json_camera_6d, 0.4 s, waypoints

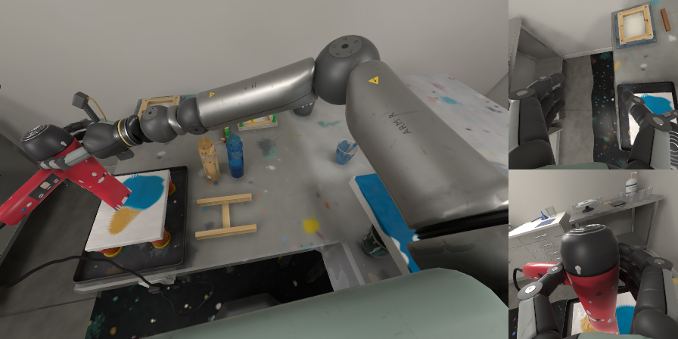R -422 -42 436, -97 22 9, -9 -67 74, 71, tips 0 -46 145, 23 42 147, 0 43 147, -23 43 146. L -576 -177 373, -33 4 94, 94 14 32, 89, tips 0 54 145, 23 -52 147, 0 -52 147, -23 -53 147. Base. Camera 646, 0 -63 -78
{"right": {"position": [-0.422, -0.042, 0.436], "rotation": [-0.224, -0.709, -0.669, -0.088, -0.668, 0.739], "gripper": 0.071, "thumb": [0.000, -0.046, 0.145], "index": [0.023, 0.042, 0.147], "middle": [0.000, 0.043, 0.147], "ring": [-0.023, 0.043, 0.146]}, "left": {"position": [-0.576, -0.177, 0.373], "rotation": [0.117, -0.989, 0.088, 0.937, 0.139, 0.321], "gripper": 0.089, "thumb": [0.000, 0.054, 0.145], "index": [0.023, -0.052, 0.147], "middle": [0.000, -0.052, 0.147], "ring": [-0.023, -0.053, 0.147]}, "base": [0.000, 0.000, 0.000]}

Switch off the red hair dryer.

{"right": {"position": [-0.433, -0.012, 0.410], "rotation": [-0.222, -0.713, -0.665, -0.088, -0.664, 0.742], "gripper": 0.056, "thumb": [0.000, -0.013, 0.138], "index": [0.023, 0.022, 0.144], "middle": [0.000, 0.023, 0.144], "ring": [-0.023, 0.024, 0.144]}, "left": {"position": [-0.576, -0.177, 0.373], "rotation": [0.118, -0.989, 0.088, 0.936, 0.140, 0.322], "gripper": 0.090, "thumb": [0.000, 0.054, 0.145], "index": [0.023, -0.053, 0.147], "middle": [0.000, -0.053, 0.147], "ring": [-0.023, -0.053, 0.147]}, "base": [0.000, 0.000, 0.000]}
